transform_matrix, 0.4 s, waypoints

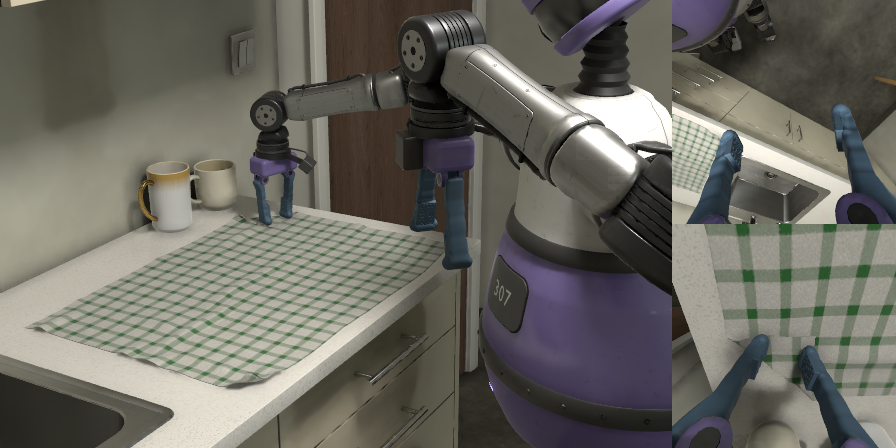R 351 -748 18, 0 0 -100, 88 48 0, 36. L 340 233 328, 0 0 -100, 0 100 0, 100. Camera 698 1293 763, -21 -91 -35, -97 23 -2
right matrix: -0.484 0.875 0.003 0.351 0.875 0.484 -0.002 -0.748 -0.003 0.002 -1.000 0.018; gripper: 0.036
left matrix: -1.000 0.000 0.000 0.340 0.000 1.000 -0.002 0.233 0.000 -0.002 -1.000 0.328; gripper: 0.100

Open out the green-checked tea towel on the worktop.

right matrix: -0.484 0.875 -0.003 0.352 0.875 0.484 0.002 -0.748 0.003 -0.001 -1.000 0.012; gripper: 0.016
left matrix: -1.000 0.000 -0.001 0.340 0.000 1.000 0.000 0.232 0.001 0.000 -1.000 0.328
